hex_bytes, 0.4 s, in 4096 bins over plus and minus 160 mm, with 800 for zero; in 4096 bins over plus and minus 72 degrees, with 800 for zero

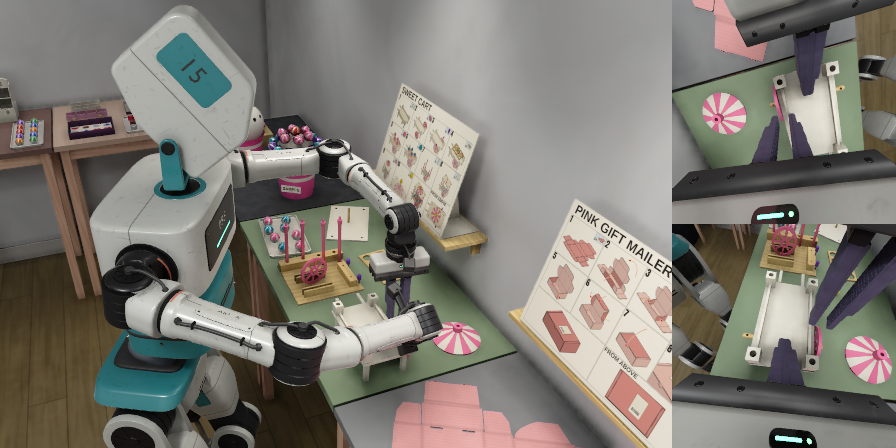R 116 975 1077, -23 76 61, 93 0 36, 0. L 151 938 1142, 1 100 -1, -96 0 -27, 19. Base. Camera 1054, 0 52 85, 100 -1 0

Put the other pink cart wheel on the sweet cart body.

800800800800800800FF04C295A7A67E18379B4D03800800800
